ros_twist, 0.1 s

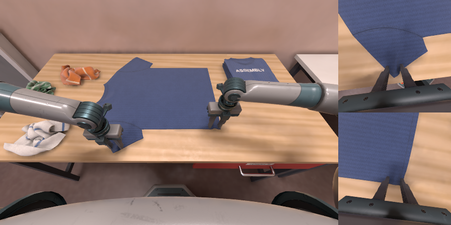R 473 -234 814, 1 -1 -100, 0 -100 1, 38. L 364 247 814, 0 -1 -100, 0 -100 1, 38. Base. Head 0 55. Camera 126 0 1428, 57 0 -82, 0 -100 0

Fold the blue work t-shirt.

right_twist: {linear: {x: 0.001, y: 0.012, z: -0.005}, angular: {x: 0.04, y: 0.04, z: 0.00}}
right_gripper: {position: 0.032}
left_twist: {linear: {x: 0.001, y: -0.001, z: -0.005}, angular: {x: 0.03, y: 0.00, z: 0.00}}
left_gripper: {position: 0.032}
cmd_vel: {linear: {x: 0.000, y: 0.000}, angular: {z: 0.00}}
head: {pan: 0.00, tilt: 0.00}
